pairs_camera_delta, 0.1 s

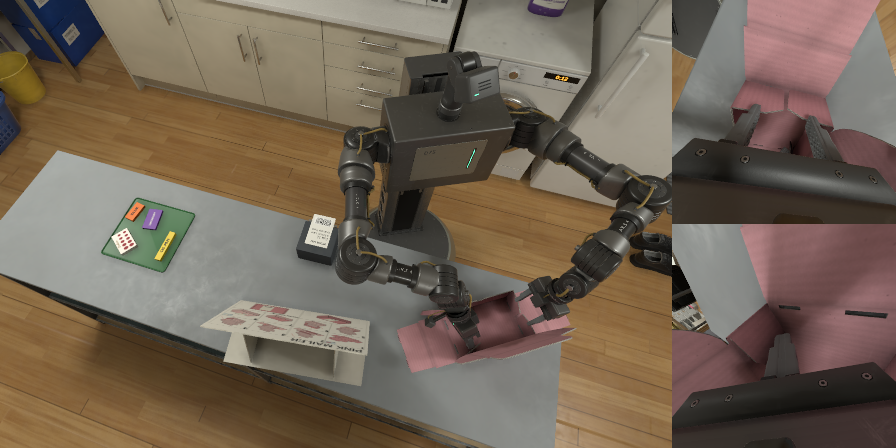R 398 355 1194, 40 78 48, -21 -43 88, 0. L 563 256 1191, -27 53 80, 27 84 -47, 64. Base. Camera 1261, -2 -47 -88

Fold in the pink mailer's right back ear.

R: position x=+13 y=+14 z=-6 rotation rx=+0.3 ry=-1.0 rz=+1.7 grip=+1 | L: position x=+2 y=+6 z=+12 rotation rx=+0.6 ry=+0.6 rz=-0.3 grip=+2 | base forward=+0 left=+0 turn_left=+0.0
